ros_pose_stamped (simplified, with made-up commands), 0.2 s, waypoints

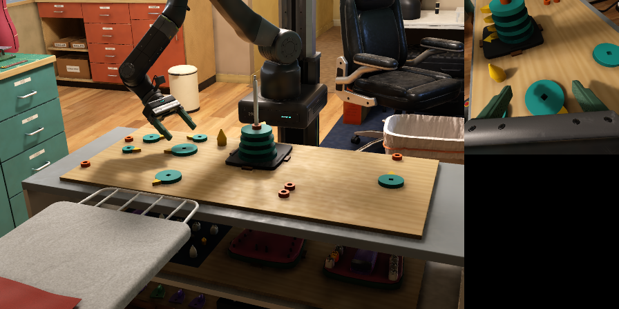R 512 -173 79, 20 76 -62, 96 -26 -1, 98. Base. Camera 1922 642 662, -84 -38 -38, -40 92 -5
pose: {position: {x: 0.5119, y: -0.1735, z: 0.0795}, orientation: {x: -0.715, y: -0.544, z: -0.347, w: 0.268}}
gripper: {position: 0.0978}
base: {forward: 0.0000, left: 0.0000, turn_left: 0.000}

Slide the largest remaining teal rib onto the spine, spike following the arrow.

pose: {position: {x: 0.5087, y: -0.1912, z: 0.0667}, orientation: {x: -0.716, y: -0.545, z: -0.345, w: 0.266}}
